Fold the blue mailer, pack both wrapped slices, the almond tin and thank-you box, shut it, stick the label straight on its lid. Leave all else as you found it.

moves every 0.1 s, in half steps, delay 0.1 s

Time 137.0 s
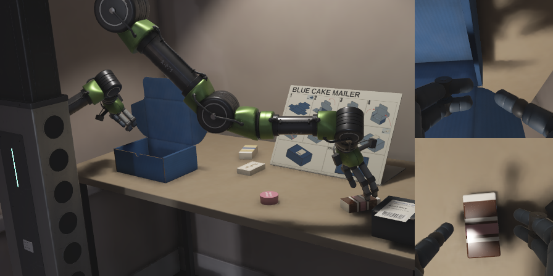C516 R597648619533594509527500404072t500454646i512543647m488544646e500584618 L416625756534587535434495575024t500521629i512480630m488480630e331603695

R491544505t500512500i500488500m500488500
R495528504t500512500i500489500m500489500
R496514501t500503499i500497499m500497500
Rt500503498i500498499m500498499
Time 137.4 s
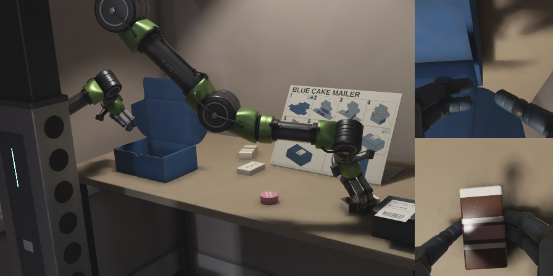C516 R596655620533594510528500404048t500466646i512532647m488532647e501583619 L416625756534587535434495575024t500521629i512480630m488480630e331603695

Rt500507498i500495499m500496499
Ri500495499
Rt500508499i500493499m500493499
hold
Ri500493499
R498488501m500493499
R498474501
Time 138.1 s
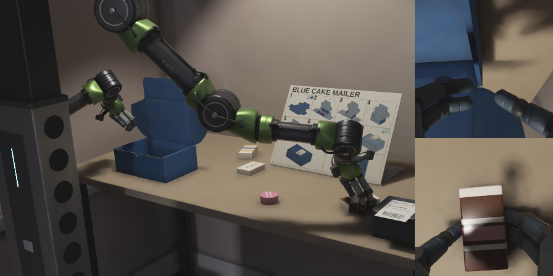C516 R596656620533594510528500404048t500467645i512532646m488532646e501583619 L416625756534587535434495575024t500521629i512480630m488480630e331603695

R498452501
R494434502
R477432519500496500500
R455440540498494501500
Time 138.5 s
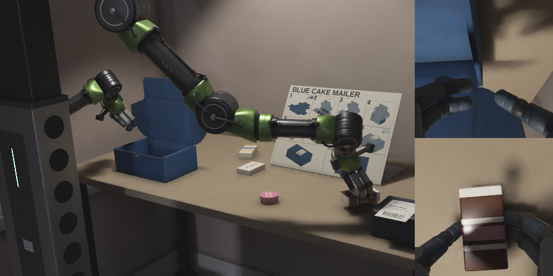C516 R596649620532594510528500404048t500467645i512532646m488531646e500584619 L416625756534587535434495575024t500521629i512480630m488480630e331603695

R422458567495490504500
R397470585493488505500
R376480597491486505500
R364482599491484505500
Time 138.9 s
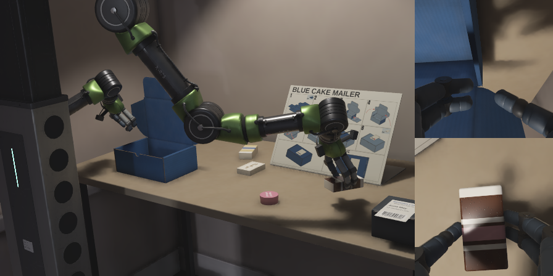C516 R584642631530595509533498406048t500467645i512532646m488531646e490592624 L416625756534587535434495575024t500521629i512480630m488480630e331603695

R358484600493484505500
R353482597493486505500
R353482597492486503500
R353482599494488500500
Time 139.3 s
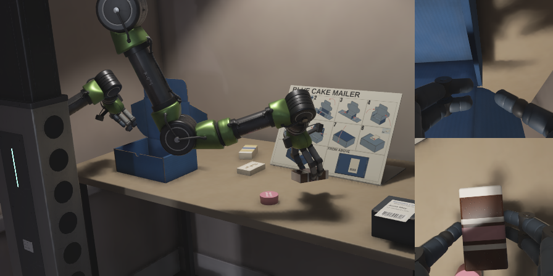C516 R562640646528596507541495409048t500467645i512532646m488531646e472601631 L416625756534587535434495575024t500521629i512480630m488480630e331603695

R358482606495488498500
R362482611497488497500
R364480612497488497500
R364478612499488496500
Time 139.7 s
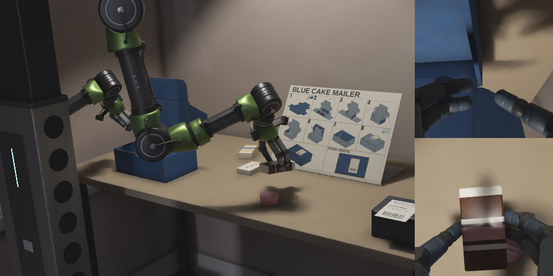C516 R540638663528596505546491412048t500467645i512532646m488531646e452606635 L416625757534587535434495575024t500521629i512480630m488480630e331603695

R362474605499488498500
R356470596499488498500
R350464585500488500500
R345460577501488502500
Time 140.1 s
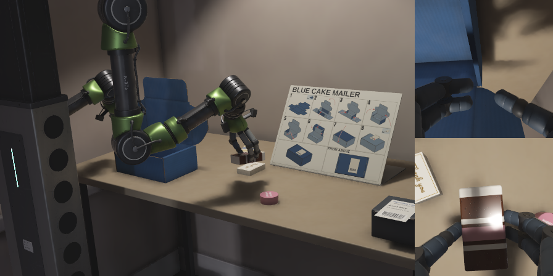C516 R519634679530595505552488415048t500467645i512532646m488531646e437607633 L416625757534587535434495575024t500521629i512480630m488480630e331603695

R345458570501488504500
R343458567501486504500
R345462570503484503500
R348470578506480504500
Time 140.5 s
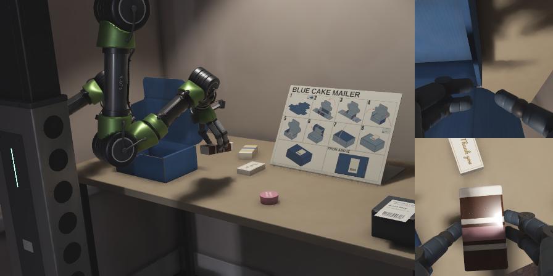C516 R494627691529596507557489419048t500467645i512532646m488531646e427605624 L415625757534587535434495575024t500521629i512480630m488480630e331603695

R357482591510478503500
R365494603512476504500
R378504609514476503500
R390512607514478503500
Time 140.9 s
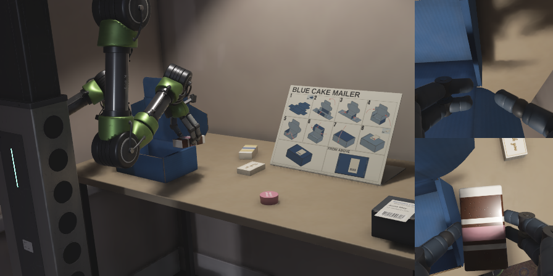C516 R472624705527595514566492426048t500467645i512532646m488531646e429604616 L415625756534587535434495575024t500521629i512480630m488480630e331603695

R404518597514480503500
R416522584511484502500
R431524568510486503500
R447526552507490502500
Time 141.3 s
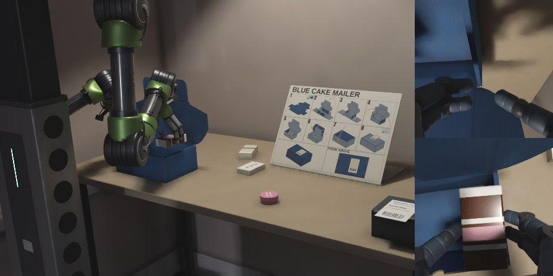C516 R457627720524594522574497432048t500467645i512532646m488531646e436605617 L416625757534587535434495575024t500521629i512480630m488480630e331603695

R466520534
R483512517503496501500
hold
R498500501
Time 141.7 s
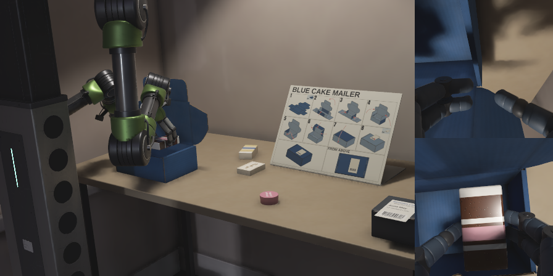C516 R451630725523594525576499435048t500467645i512532646m488531646e438606620 L415625757534587535434495575024t500521629i512480630m488480630e331603695

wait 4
R500498500
hold
hold
hold
R499526498
R499554496
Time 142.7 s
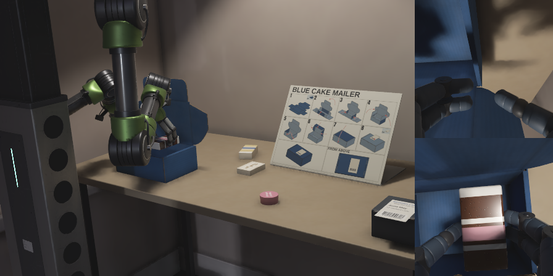C516 R452630726522594525576500435048t500467645i512532646m488531646e438606620 L415625757534587535434495575024t500521629i512480630m488480630e331603695

R499584496
R499598496
R499596496
R499586496
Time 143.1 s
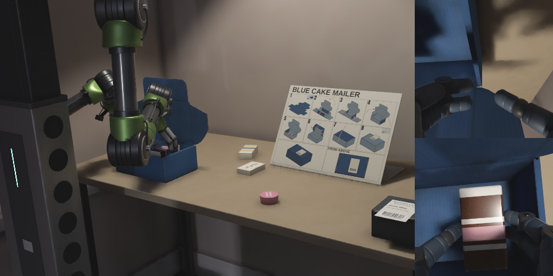C516 R451641726522594525576499435048t500467645i512532646m488531646e438605617 L415625757534587535434495575024t500521629i512480630m488480630e331603695

R499568498
R499552498
R499532498
R499516498
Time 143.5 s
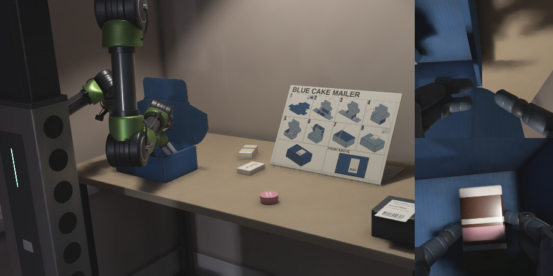C516 R451653725522594525576499435048t500467645i512532646m488531646e437605615 L415625757534587535434495575024t500521629i512480630m488480630e331603695

hold
hold
hold
Rt500504500i500497500m500496500 L480500514500492500500
R499498498t500499500i500499500m500499500 L458500530498482501500
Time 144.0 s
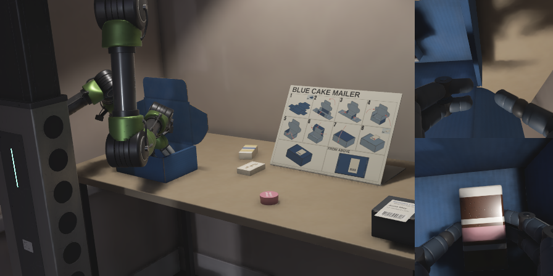C516 R451655725522594526576500435047t500467645i512532646m488531646e437605615 L415625756534587535434495575024t500521629i512480630m488480630e331603695

R499488498t500498500i500501500m500501500 L433500550500470500500
R499472498t500497500i500503500m500503500 L420498561500464500500
R500448500t500497500i500504500m500504500 L417498563502462499500
R500424500t500493500i500508500m500509500 L420498560503462501500
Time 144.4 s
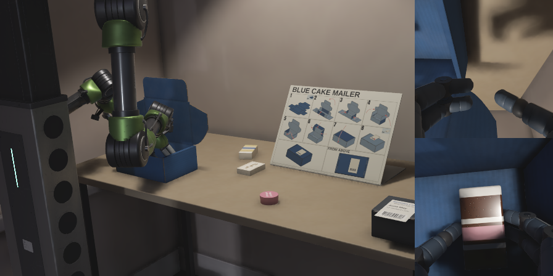C516 R451654725522594525576500435051t500464645i512533646m488533646e437605615 L407625763529588539425496567024t500521629i512480630m488480630e331603692

R500402500t500485500i500516500m500516500 L432498553503468501500
R502388495t500485500i500517500m500516500 L444500544501474502500
R523390476499510503500t500489500i500512500 L464500530500482500500
R548400452495524504500m500506500
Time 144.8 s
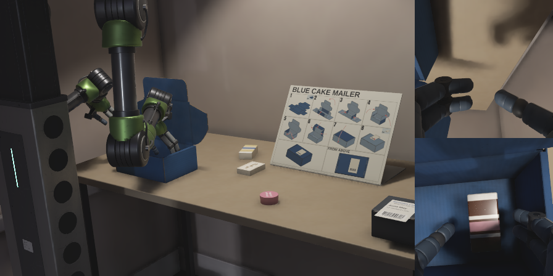C516 R451640725522594526576500436079t500451645i512547647m488547647e437605617 L396625772522587544415495552024t500521629i512480630m488480630e334603688

R577420425492540507500
R596438403491550510500
R608460389490560512500
R615480385490564514500 L499498498
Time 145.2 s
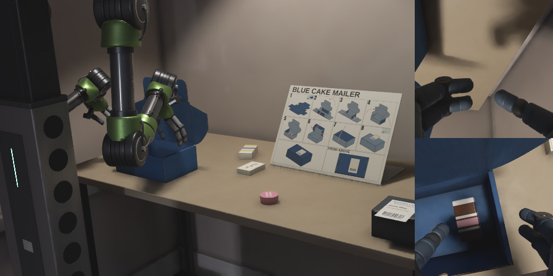C516 R461626716522596519565500424089t500446645i512553647m488553647e434605616 L393625774520587544412495548024t500521629i512480630m488480630e336603687

R618506388491566516500
R623526395494564517500
R626546398495562517500
R624556398496558518500
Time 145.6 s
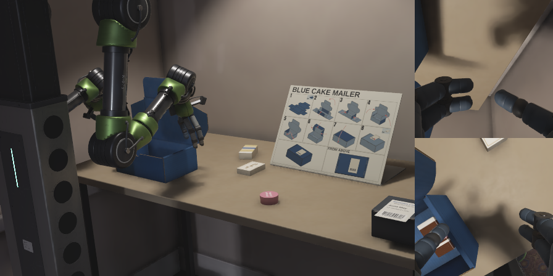C516 R480625699518598508535501406089t500446645i512553647m488553647e426604616 L393625774520587545412495548024t500521629i512480630m488480630e336603687

R620554392497556516500
R614548383499556513500
R610538376498558511500
R608528371497560510500
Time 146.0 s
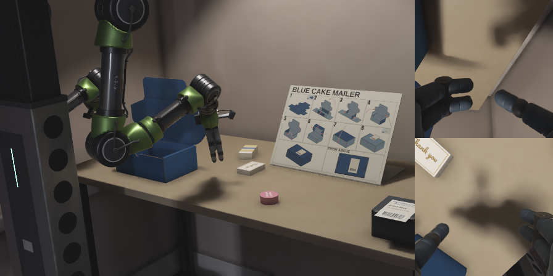C516 R498633682510599502505502400089t500446645i512553647m488553647e422604624 L393625774520587545412495548024t500521629i512480630m488480630e336603687

R610522370497562510500
R611518374499564509500
R607518381498562507500
R600518390500558506500
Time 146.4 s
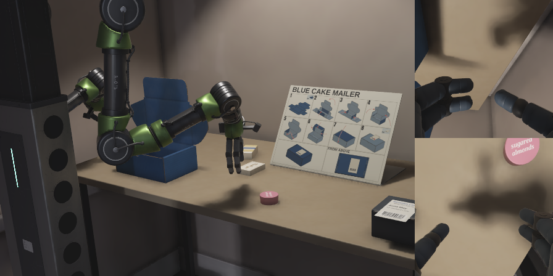C516 R515637663504600500472501404089t500446645i512553647m488553647e427606632 L393625774520587545412495548024t500521629i512480630m488480630e336603687

R588522403500552504500
R574524417501544502500
R556532437500534500500
R538536454500524500500
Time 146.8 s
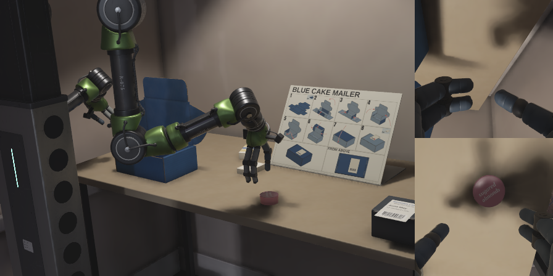C516 R530640647500600500446500416089t500446645i512553647m488553647e437607634 L393625774520587545412495548024t500521629i512480630m488480630e336603687

R522528473
R510516486
hold
hold
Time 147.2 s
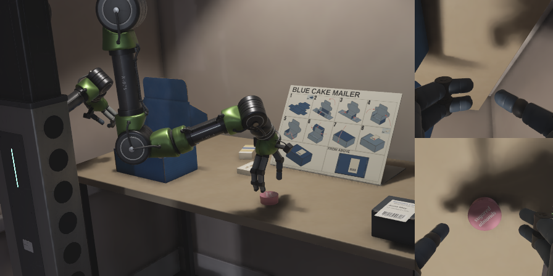C516 R535645641500600500437500422089t500446645i512553647m488553647e440607634 L393625774520587545412495548024t500521629i512480630m488480630e336603687

hold
R495524504t500505500i500496500m500496500
R495548508t500513500i500488500m500489500
R493562509t500513500i500488500m500488500
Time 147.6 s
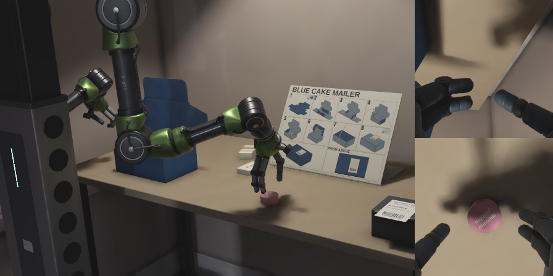C516 R535647641500600500437500422085t500449645i512551647m488551647e440607634 L393625774520587545412495548024t500521629i512480630m488480630e336603687

R494560507t500512500i500488500m500488500
R495546504t500512500i500488500m500488500
R496530501t500501500i500498500m500498500
R498516501t500504500i500497500m500497500
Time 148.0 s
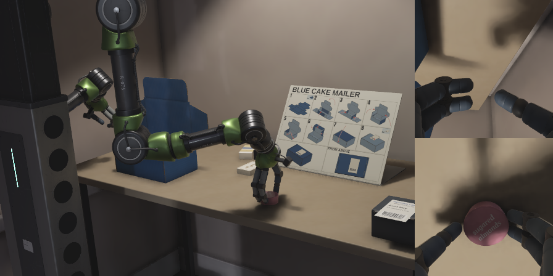C516 R534656643500600500437500422054t500465645i512536647m488536647e438607634 L393625774520587545412495548024t500521629i512480630m488480630e336603687

Rt500508499i500494499m500494499
Rt500511498i500492499m500492499
Ri500493499
Rt500509499i500491499m500493499
Rt500508499
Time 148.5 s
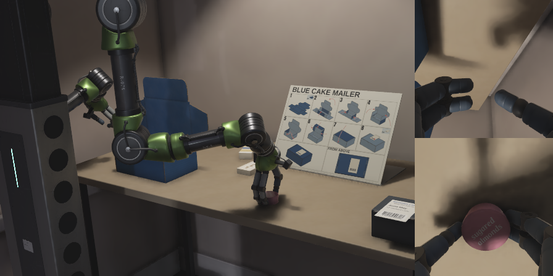C516 R534657643500600500437500422049t500468645i512534647m488533646e437607634 L393625774520587545412495548024t500521629i512480630m488480630e336603687

R499496498
R499488498i500492499
R499474498
R499452498
R496436501
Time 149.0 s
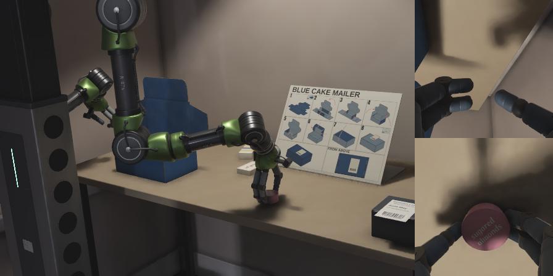C516 R534655643500600500437500422049t500468645i512534647m488533646e437607634 L393625774520587545412495548024t500521629i512480630m488480630e336603687

R481432518501494502500
R461438538499486503500
R432452564498476505500
R409462583498468505500
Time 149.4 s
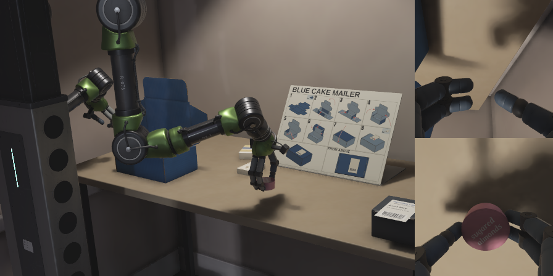C516 R531645646499600500440499420049t500468645i512534647m488533646e437607634 L393625774520587545412495548024t500521629i512480630m488480630e336603687

R391470596498462507500
R378472603498460507500
R375474606498458505500
R375472610500458504500
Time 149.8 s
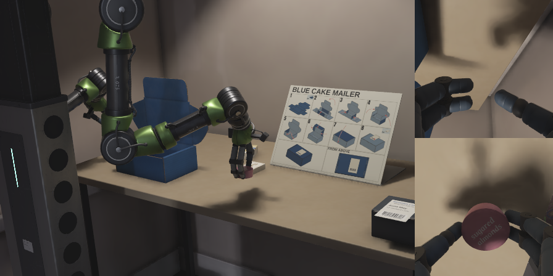C516 R515640661497600497457496410049t500468645i512534647m488533646e428606632 L393625774520587545412495548024t500521629i512480630m488480630e336603687

R380468615501458502500
R386464619503462501500
R387462621504464500500
R383462616506466500500
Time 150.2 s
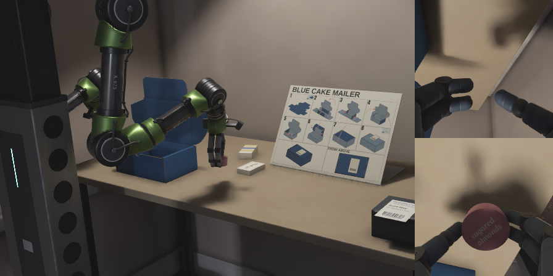C516 R496635679497600496478495403049t500468645i512534647m488533646e422605625 L393625774520587545412495548024t500521629i512480630m488480630e336603687

R372464605506468500500
R361464592506468500500
R353468580504466500500
R349472575504464500500
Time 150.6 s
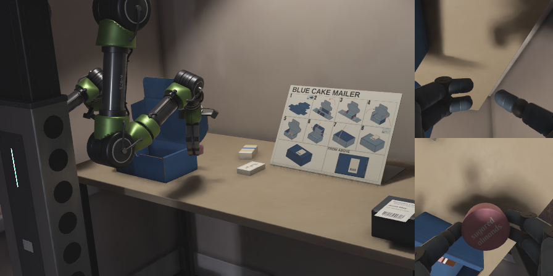C516 R477630695499600497496497400049t500468645i512534647m488533646e425604617 L393625774520587545412495548024t500521629i512480630m488480630e336603687

R353482582503460501500
R359492593503458501500
R373502607503458501500
R386510619503460501500
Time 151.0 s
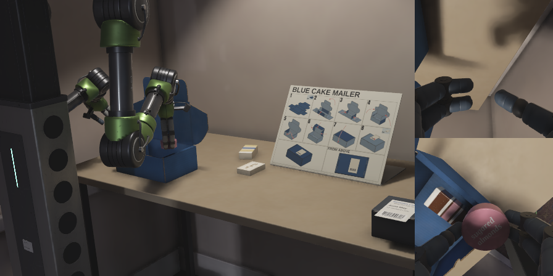C516 R454627708500600498517498401049t500468645i512534647m488533646e434605615 L393625774520587545412495548024t500521629i512480630m488480630e336603687

R400512622504462500500
R412512620503466501500
R423508609503472501500
R435508595503476501500
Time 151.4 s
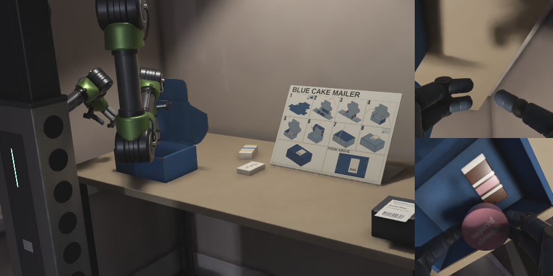C516 R439629727500600499536499407049t500468645i512534647m488533646e440607629 L393625774520587545412495548024t500521629i512480630m488480630e336603687

R447510577503482501500
R460514558503486501500
R473510538502490499500
hold
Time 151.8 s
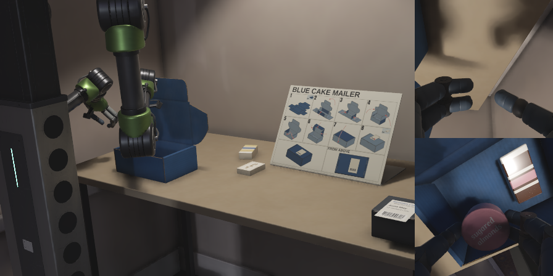C516 R431631739500600499546499411049t500468645i512534647m488533646e440606642 L393625774520587544412495548024t500521629i512480630m488480630e336603687

hold
hold
hold
R499526498
R501556497
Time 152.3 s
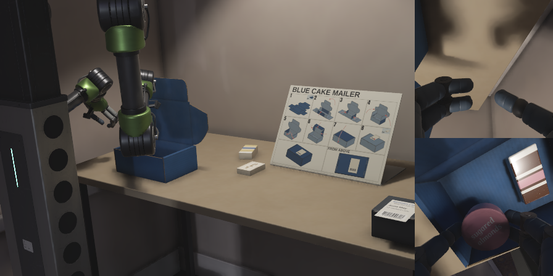C516 R430632741501600500547499412049t500468645i512534647m488533646e440606645 L393625774520587545412495548024t500521629i512480630m488480630e336603687

R501586497501502502500
R501598497
R501596497
R499586498
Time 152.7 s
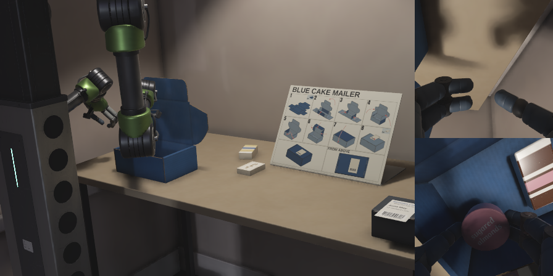C516 R430642741500600499547500412049t500468645i512534647m488533646e440607641 L393625774520587544412495548024t500521629i512480630m488480630e336603687

R499570498
R499552498
R499532498
hold
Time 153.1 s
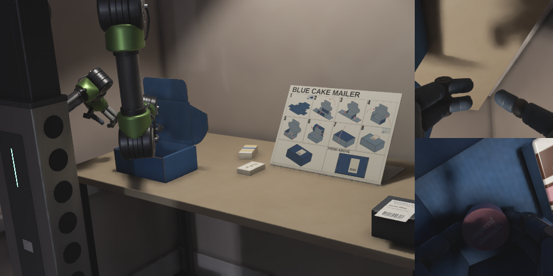C516 R430655741500600500546500411049t500468645i512534647m488533646e440607639 L393625774520587544412495548024t500521629i512480630m488480630e336603687

hold
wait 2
R501500497t500504499i500496499m500497499
R499496498t500500501i500500501m500500501
R499486498t500499500i500502500m500502500
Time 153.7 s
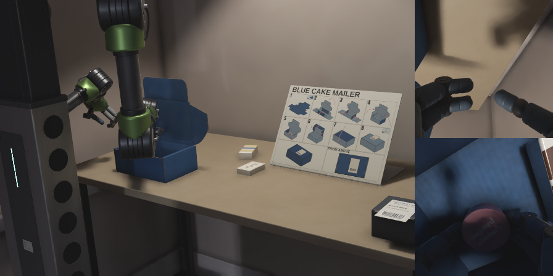C516 R430657741500600500546500411049t500467645i512534646m488533646e440607639 L393625774520587545412495548024t500521629i512480630m488480630e336603687

R499472498t500497500i500503500m500503500
R499446498t500496500i500504500m500504500
R499424498t500491500i500507500m500507500
R499402498t500484500i500514500m500515500
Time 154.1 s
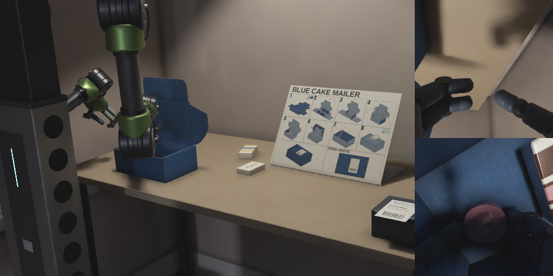C516 R430652741500600500547500411057t500463646i512538647m488537647e440607639 L393625774520587544412495548024t500521629i512480630m488480630e336603687

R500386496499498498500t500486500
R501372487504496492500
R505362475505492485500
R511350460511488479500
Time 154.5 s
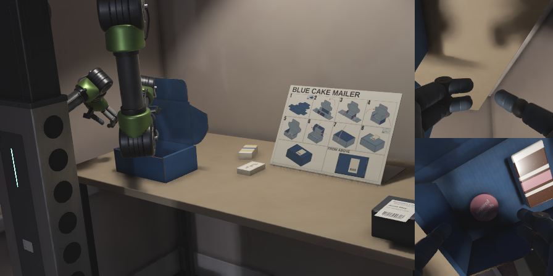C516 R430634740502600501548500412084t500449646i512550647m488550647e440607642 L393625774520587544412495548024t500521629i512480630m488480630e336603687

R515342450514486475500
R525340446518486474500
R532338448520488473500
R542338463523490476500
